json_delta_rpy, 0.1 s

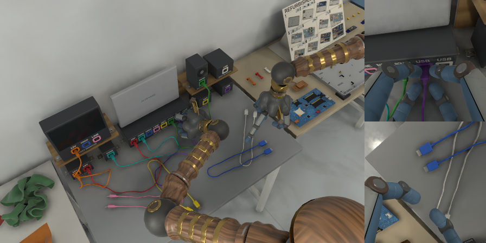R 575 -190 107, 0 0 -100, 99 17 0, 29, tips 0 -24 163, 146 0 158, 0 24 162, -146 0 158. L 838 77 45, 81 7 -58, 40 -79 46, 28, tips 0 24 179, 22 0 178, -1 -24 177, -23 -1 178. Base. Camera 87 520 1184, 52 -31 -80, -56 -83 -5

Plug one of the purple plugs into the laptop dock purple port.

{"left": {"position": {"x": 1.0, "y": 0.3, "z": 0.4}, "rotation": {"roll": 0.3, "pitch": 0.4, "yaw": 0.0}, "grip": 0.17, "middle": {"middle_x": 0.8, "middle_y": 0.7, "middle_z": 0.9}, "ring": {"ring_x": 1.0, "ring_y": 0.5, "ring_z": 1.2}}}
